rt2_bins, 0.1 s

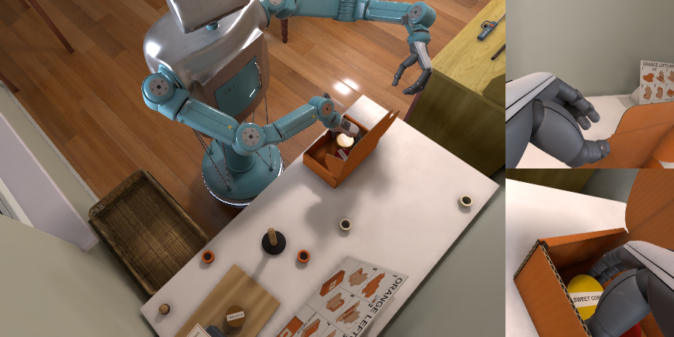R 493 181 823, 0 0 -100, 92 40 0, 68, tips 15 5 124, 21 88 126, 4 88 125. L 574 301 1092, -9 -82 -56, -99 12 0, 26, tips 15 -26 124, 21 -67 126, 4 -68 125. Base. Camera 796 -459 2021, -37 24 -90, 72 69 -11

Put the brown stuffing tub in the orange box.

0 128 128 145 128 128 128 74 128 128 128 128 128 128 128 128 128 128 128 128 128 128 128 183 128 128 128 128 128 128 128 128 128 128 128 128
